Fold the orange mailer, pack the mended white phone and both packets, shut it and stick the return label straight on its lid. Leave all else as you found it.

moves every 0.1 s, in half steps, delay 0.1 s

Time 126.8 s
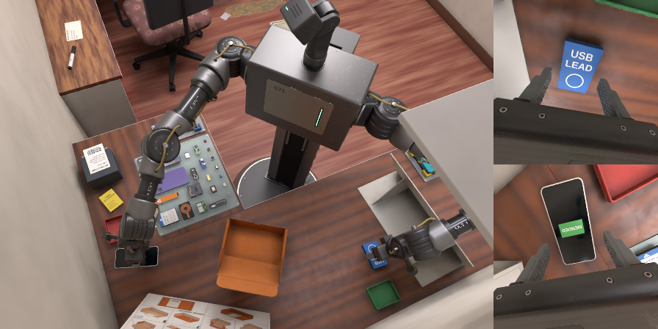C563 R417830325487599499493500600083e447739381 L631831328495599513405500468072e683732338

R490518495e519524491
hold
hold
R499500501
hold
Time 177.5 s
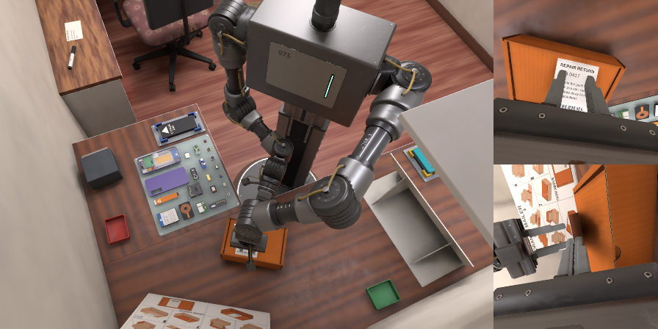C563 R517814344464529411504595529000e505788453 L513814325500600500402500518030e562705325

R501526507 L499532501
R498520507 L496532501e505536506
R498516504 L499530501
L503526500
L501518499
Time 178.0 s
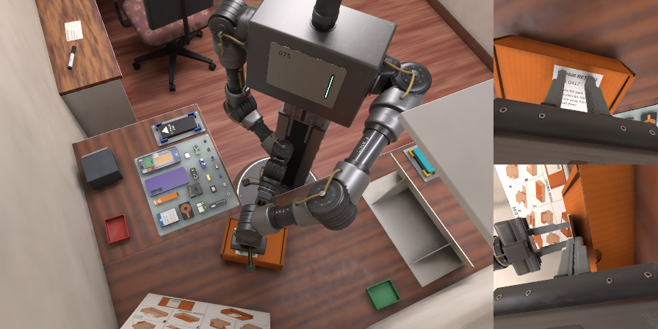C563 R517820346464529412504595530000e506788454 L513822325500600500402500518030e562714327

R503500500 L501510499
hold
hold
L501510499
R503500500500500500512
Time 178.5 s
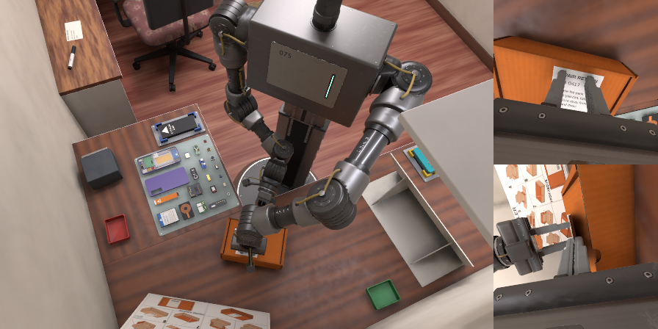C563 R517820346463529412505595529000e506788454 L514823325500600500402500518030e562715328

hold
hold
hold
R499500499
R502496509
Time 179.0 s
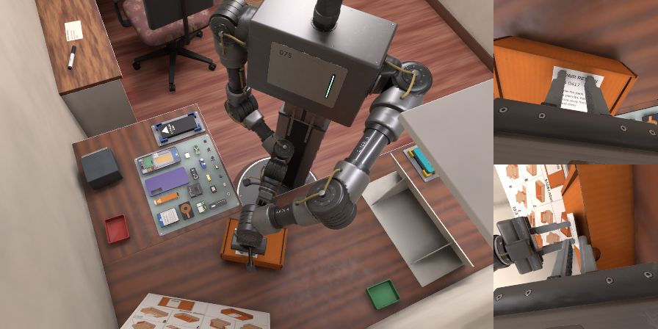C563 R518820346463529412505596529012e506788454 L514823325500600500402500518030e562715328

R506492519500500500504
R507488532
R496484541501500499500
R454482542500500497500
R409482539499502496500e410502546 L501508499
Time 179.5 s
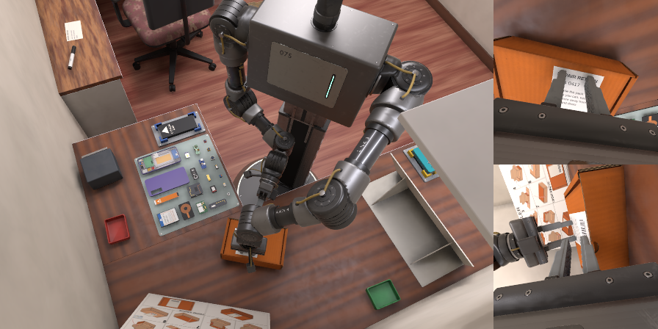C563 R518816354464530412505595530016e505788460 L514823325500600500402500518030e562715328

R388482537499502493500e393496545 L501498501
R389480535499502493500e396488546 L502488509
R414484530499500496500 L504488526
R441488524497500497500 L511496542
R471492513 L508508533
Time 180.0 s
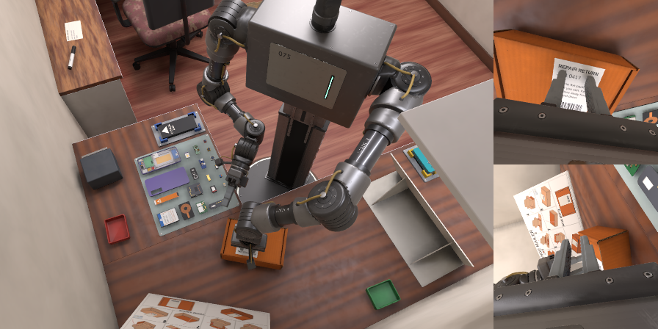C563 R491812363465531412511595529016e480787472 L514821329500600500402500518030e562713327

L503516516
R499500499 L500516503
L500510500
L500500503
L502490509
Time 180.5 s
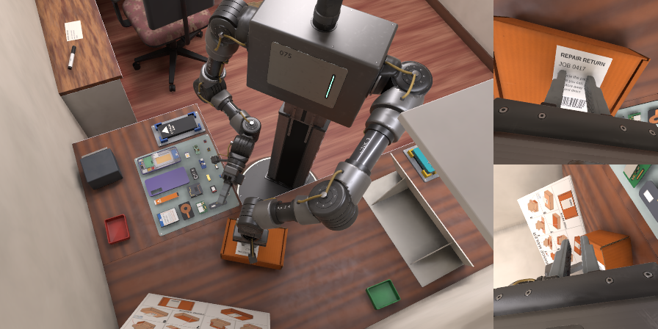C563 R489811365465530412511595528016e476785474 L515823332500600499402500518030e562715327

L506488527
L508496541
L507508534
L503514516
L501516504
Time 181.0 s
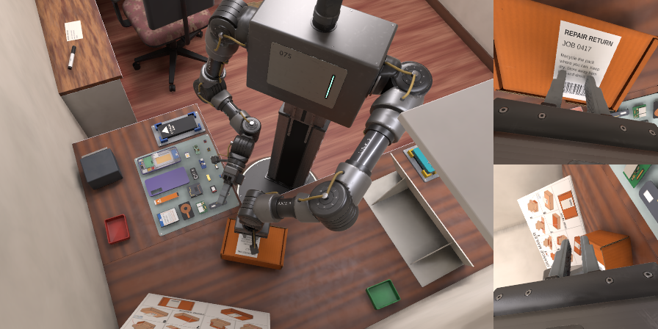C563 R489811365465530412511595528016e476786474 L516823340500600500402500518030e563715327

L500512500
L500500503
L501490507
L504488526
R500500500 L506496543
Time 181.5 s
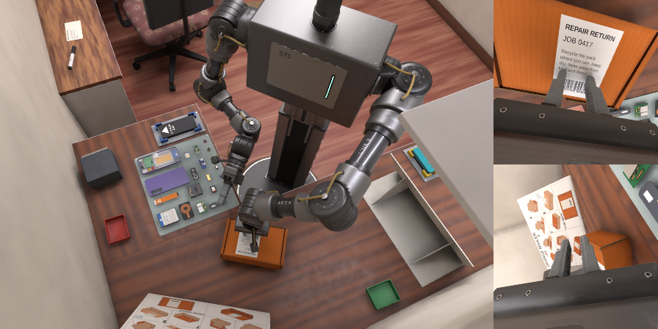C563 R489811364465530412511595528016e476786474 L517822341500600500402500518030e563715327

L505508536
L503514516
L503516503
L501512499
L501514499
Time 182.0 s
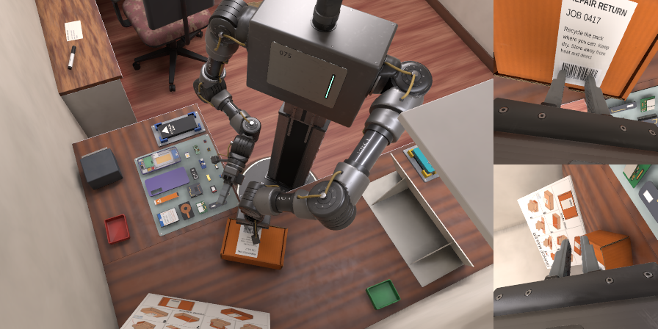C563 R489811365465530412511595528016e476785474 L518824347500600500402500518030e562717328

hold
hold
R492492500501500499534 L503484497e500480494
R484480501 L512454495503500500520
R479470503 L542438487501500504500
R477466504 L579440480501500507500
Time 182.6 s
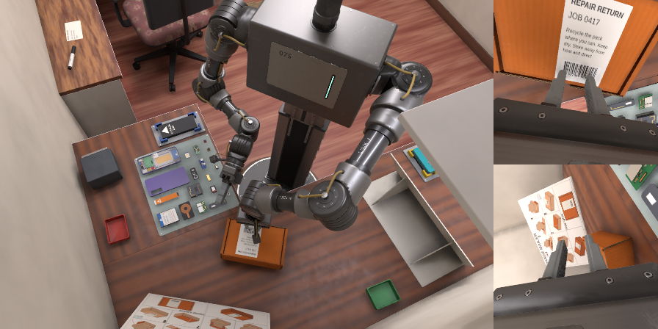C563 R487809365465531412512595529036e475785475 L519819347500600500402500518031e563713326

R483470505 L598448474504500510500
R489476502 L603454471504500510500
L602456470501500510500e620458459
L596456472501500510500
R499500501 L577464481504500507500
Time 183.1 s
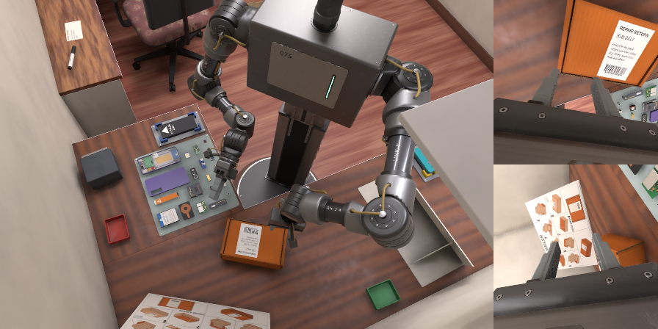C563 R483802366465531412512595529050e471784476 L544805340490600501402490517050e593701312

L556476487503500506500
L530488492
hold
hold
hold
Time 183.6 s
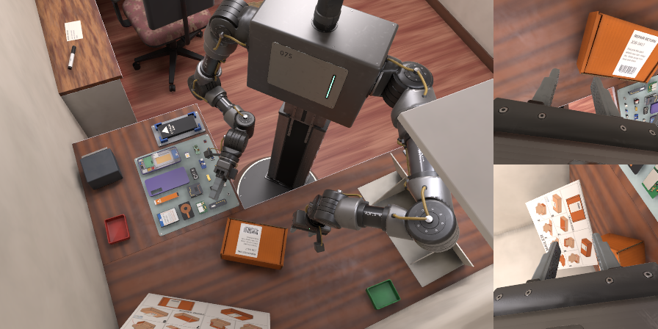C563 R483802366465531412511595529050e471784476 L557799336486599502403485518050e611697309

hold
hold
L503500500
R503500500 L501500501
hold
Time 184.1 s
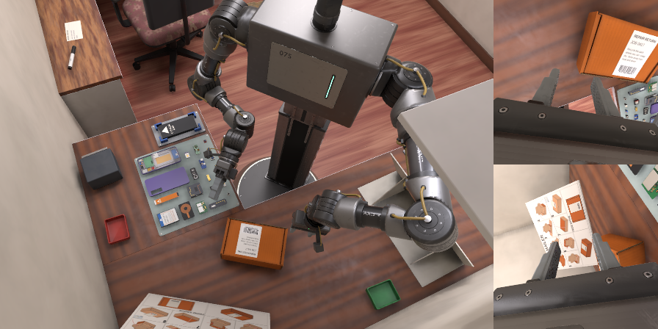C563 R483802366465531412512595529050e471784476 L556799336486599502403486517050e611697309

hold
hold
hold
hold
hold
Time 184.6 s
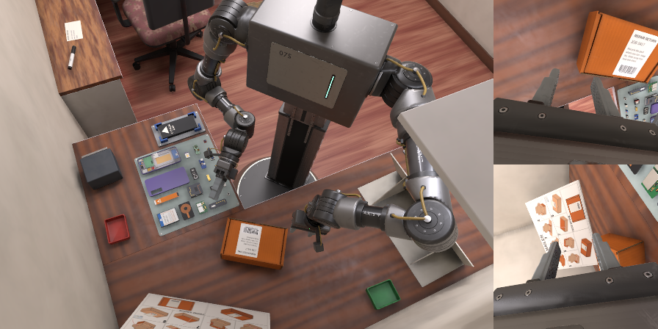C563 R483802366465531412512595529050e471784476 L556799337486599502403486517050e611697309

hold
hold
hold
hold
hold
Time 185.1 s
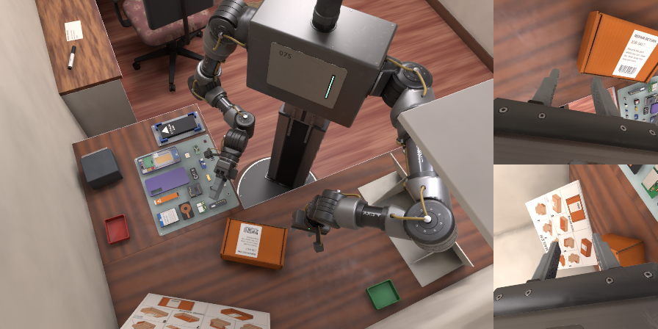C563 R483802366465531412512595529050e471784476 L556799337486599502403486517050e611697309

done
